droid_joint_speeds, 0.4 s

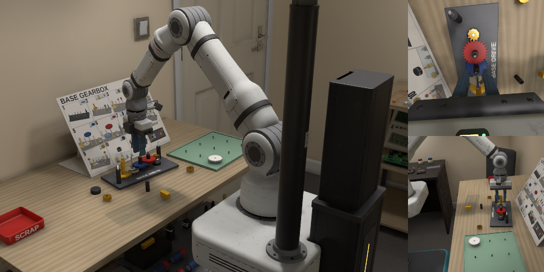R joints 10 44 92 0 44 88, 639 -106 850, 0 0 -100, -99 15 0, 27. Torso joints 480. Base. Camera -466 941 1511, 57 -73 -37, -79 -61 0

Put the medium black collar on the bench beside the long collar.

[0.00, 0.10, 0.02, 0.00, -0.12, 0.00, 0.76, 0.000, 0.000, 0.000, 0.000]
